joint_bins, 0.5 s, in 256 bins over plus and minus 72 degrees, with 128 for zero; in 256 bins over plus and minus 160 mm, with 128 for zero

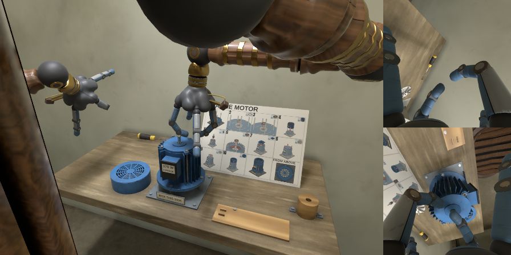R joints 37 77 -96 119 78 -85 -35, 542 -34 223, -3 11 -99, -45 88 11, 24, tips 0 -22 163, 144 0 160, 0 21 163, -144 0 159. L joints 97 60 -111 146 5 -81 -49, 581 410 289, 78 26 -57, -6 94 34, 24, tips 0 22 163, 144 0 160, 0 -22 163, -146 0 157. Torso joints 418. Base. Camera -138 -316 569, 85 35 -39, 37 -93 -2

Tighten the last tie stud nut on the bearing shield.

126 138 122 138 127 133 46 31 128 128 128 128 128 128 128 128 128 128 128 128 128 128 128 128 128 128 128 32 128 128 128 128 128 128 128 128 128 128 128 128 128 128 128 128
